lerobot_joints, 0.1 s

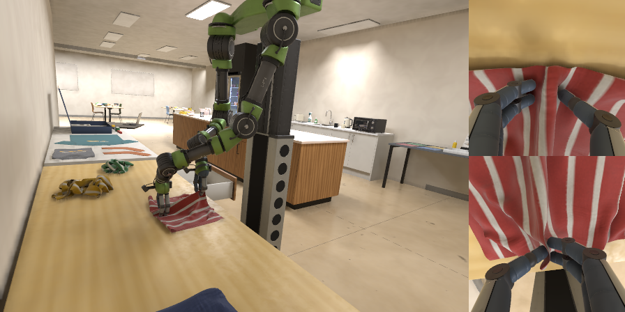R joints -40 -19 97 35 -54 118, 271 2 878, 0 -1 -100, -6 -100 1, 0, tips 0 -7 141, 12 9 144, -12 9 145. L joints -23 11 55 43 -59 90, 453 -1 817, 0 3 -100, -4 -100 -3, 32, tips 0 25 145, 12 -24 146, -12 -24 146. Torso joints 835. Base. Camera 784 1032 1309, -54 -81 -21, -84 54 7
{"right_j1.pos": -39.7, "right_j2.pos": -18.9, "right_j3.pos": 97.0, "right_j4.pos": 35.1, "right_j5.pos": -54.1, "right_j6.pos": 117.9, "right_grip.pos": 0, "right_thumb_x.pos": 0.0, "right_thumb_y.pos": -6.7, "right_thumb_z.pos": 141.2, "right_index_x.pos": 11.5, "right_index_y.pos": 9.1, "right_index_z.pos": 144.4, "right_middle_x.pos": -11.5, "right_middle_y.pos": 9.4, "right_middle_z.pos": 144.6, "left_j1.pos": -22.8, "left_j2.pos": 11.0, "left_j3.pos": 55.1, "left_j4.pos": 42.8, "left_j5.pos": -59.0, "left_j6.pos": 89.7, "left_grip.pos": 25, "left_thumb_x.pos": 0.0, "left_thumb_y.pos": 24.6, "left_thumb_z.pos": 145.0, "left_index_x.pos": 11.5, "left_index_y.pos": -23.9, "left_index_z.pos": 146.1, "left_middle_x.pos": -11.5, "left_middle_y.pos": -24.2, "left_middle_z.pos": 145.9, "t1.pos": 834.7, "forward.pos": 0.0, "left.pos": 0.0, "turn_left.pos": 0.0}

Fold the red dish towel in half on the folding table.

{"right_j1.pos": -39.6, "right_j2.pos": -18.9, "right_j3.pos": 97.0, "right_j4.pos": 35.1, "right_j5.pos": -54.2, "right_j6.pos": 117.8, "right_grip.pos": 0, "right_thumb_x.pos": 0.0, "right_thumb_y.pos": 11.1, "right_thumb_z.pos": 131.3, "right_index_x.pos": 11.5, "right_index_y.pos": -6.1, "right_index_z.pos": 137.3, "right_middle_x.pos": -11.5, "right_middle_y.pos": -7.5, "right_middle_z.pos": 136.7, "left_j1.pos": -22.8, "left_j2.pos": 11.1, "left_j3.pos": 54.8, "left_j4.pos": 42.8, "left_j5.pos": -58.9, "left_j6.pos": 89.6, "left_grip.pos": 22, "left_thumb_x.pos": 0.0, "left_thumb_y.pos": 21.1, "left_thumb_z.pos": 145.0, "left_index_x.pos": 11.5, "left_index_y.pos": -21.4, "left_index_z.pos": 146.2, "left_middle_x.pos": -11.5, "left_middle_y.pos": -21.8, "left_middle_z.pos": 146.0, "t1.pos": 834.6, "forward.pos": -0.1, "left.pos": -0.1, "turn_left.pos": 0.0}
